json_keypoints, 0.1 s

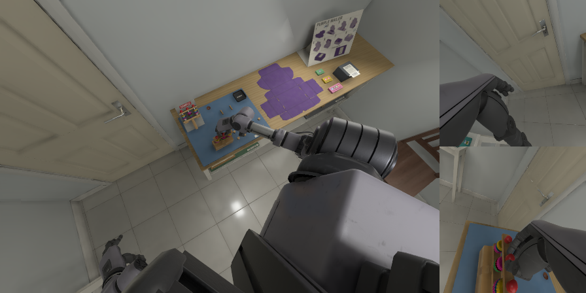R 360 -374 985, -1 0 -100, 88 48 -1, 10, tips 15 34 124, 22 59 125, 5 59 125, -12 41 57, -28 39 52. L 390 290 1165, 0 0 -100, -100 0 0, 96, tips 15 12 123, 26 -105 124, 5 -106 125, -16 -106 122, -40 -102 103. Base. Camera 187 -45 1861, 16 -27 -95, -86 -51 0
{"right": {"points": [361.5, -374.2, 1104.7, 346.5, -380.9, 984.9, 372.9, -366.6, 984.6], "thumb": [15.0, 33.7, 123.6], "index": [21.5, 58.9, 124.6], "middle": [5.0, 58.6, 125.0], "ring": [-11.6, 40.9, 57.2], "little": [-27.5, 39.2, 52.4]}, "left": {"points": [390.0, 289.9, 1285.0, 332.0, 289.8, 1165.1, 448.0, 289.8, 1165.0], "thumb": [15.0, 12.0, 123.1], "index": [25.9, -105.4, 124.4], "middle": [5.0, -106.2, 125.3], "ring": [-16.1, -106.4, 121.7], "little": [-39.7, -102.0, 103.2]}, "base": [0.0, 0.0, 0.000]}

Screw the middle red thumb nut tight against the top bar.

{"right": {"points": [361.5, -372.8, 1104.7, 350.9, -372.9, 984.8, 370.8, -372.1, 984.7], "thumb": [16.9, 46.9, 119.5], "index": [21.0, 52.2, 122.3], "middle": [5.0, 51.6, 121.9], "ring": [-11.6, 41.9, 56.2], "little": [-27.4, 39.9, 51.3]}, "left": {"points": [390.1, 289.9, 1285.1, 332.0, 289.8, 1165.1, 448.0, 289.9, 1165.1]}}
